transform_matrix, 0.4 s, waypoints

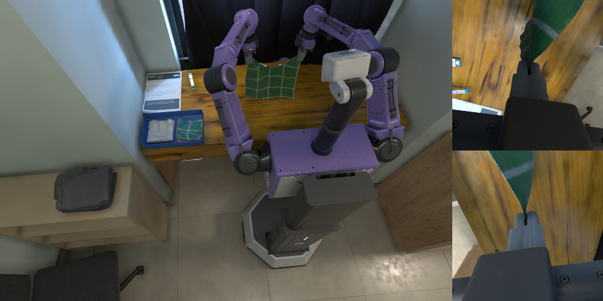R 585 -68 295, 0 8 -100, 100 -4 0, 2. L 585 174 307, 1 -8 -100, -99 -16 0, 2. Base. Camera -342 318 1179, 47 0 -88, -8 -100 -4
right matrix: 0.037 0.999 0.000 0.585 0.996 -0.037 0.085 -0.068 0.084 -0.003 -0.996 0.295; gripper: 0.002
left matrix: 0.158 -0.987 0.012 0.585 -0.984 -0.159 -0.084 0.174 0.085 0.002 -0.996 0.307; gripper: 0.002
base: 0.000 0.000 0.000

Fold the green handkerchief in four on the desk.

right matrix: 0.005 1.000 0.002 0.608 1.000 -0.005 -0.030 -0.075 -0.030 0.002 -1.000 0.297; gripper: 0.000
left matrix: 0.006 -1.000 -0.004 0.607 -0.996 -0.006 -0.091 0.180 0.091 0.005 -0.996 0.296; gripper: 0.000
